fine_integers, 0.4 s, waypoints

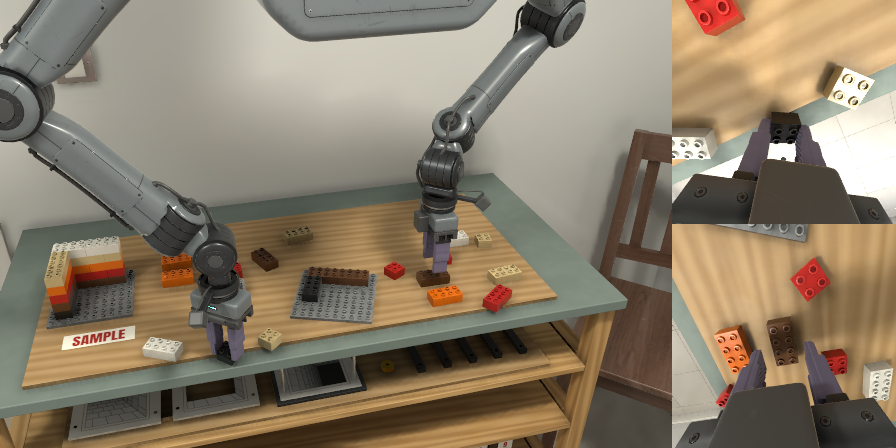R 138 -197 64, 0 0 -100, 100 -5 0, 47. L 24 249 31, 0 0 -100, -64 -77 0, 31. Base. Camera -861 287 787, 83 -23 -50, -27 -96 -1
13812,-19713,6448,-22761,-21648,16,4652,2440,24896,3097,29515,-10682,-10,3148,0,0,0

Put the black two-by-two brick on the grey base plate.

13788,-19701,6468,-22762,-21647,17,4652,2515,24893,5460,29517,-10683,-11,49,0,0,1
